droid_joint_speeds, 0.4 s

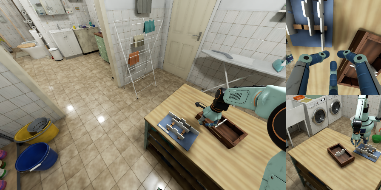R joints -3 30 89 -1 51 51, 527 26 122, 1 0 -100, 68 -74 1, 23, tips 0 -20 147, 17 10 147, -17 10 146. Torso joints 230. Base. Camera 48 247 702, 64 32 -70, 44 -90 0

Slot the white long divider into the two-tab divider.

[-0.12, -0.05, 0.13, -0.02, -0.06, -0.56, 0.84, 0.000, 0.000, 0.000, 0.000, 0.000, 0.000, 0.000, 0.000, 0.000, 0.000, 0.000, 0.000, 0.000]
